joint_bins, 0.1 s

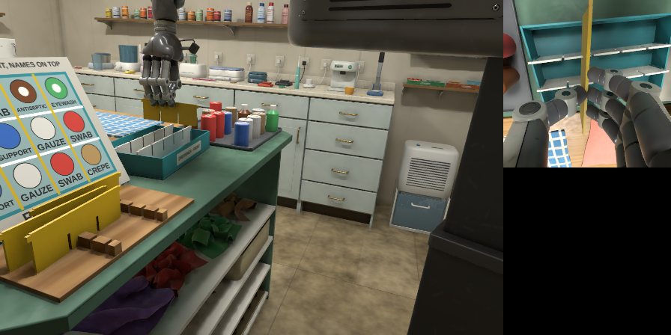R joints 24 71 37 58 -54 79 -126, 740 -47 956, -11 12 -99, -35 92 16, 0, tips 0 -13 174, 30 8 177, 0 8 177, -30 8 178. Torso joints 911. Base. Camera -130 513 1109, 64 -69 -33, -72 -69 5

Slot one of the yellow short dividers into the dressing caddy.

126 134 126 117 125 134 113 0 128 128 128 128 128 128 128 128 128 128 128 128 128 128 128 128
